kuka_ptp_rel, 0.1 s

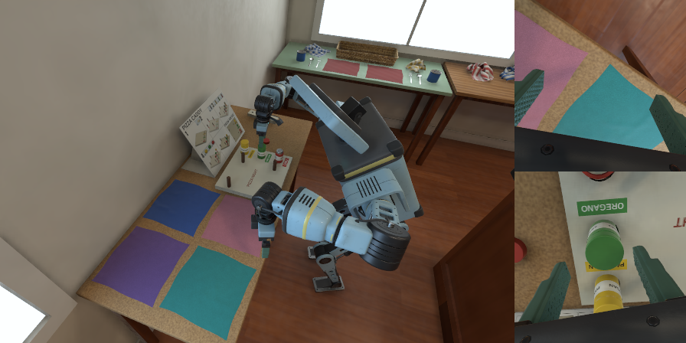R joints 139 54 -89 116 -76 98 -105, 458 -243 927, -1 0 -100, 21 98 0, 66. L joints 1 126 41 104 119 -85 35, 484 353 973, 0 0 -100, 0 100 0, 110. Torso joints 295. Base. Camera 546 836 1749, -5 -72 -69, -100 4 3

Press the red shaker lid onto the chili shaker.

R: PTP_REL {A1 -0.02, A2 2.73, A3 0.46, A4 0.50, A5 -0.13, A6 0.92, A7 -1.45}
L: PTP_REL {A1 -0.02, A2 -0.06, A3 -0.03, A4 -0.04, A5 -0.03, A6 0.00, A7 -0.08}
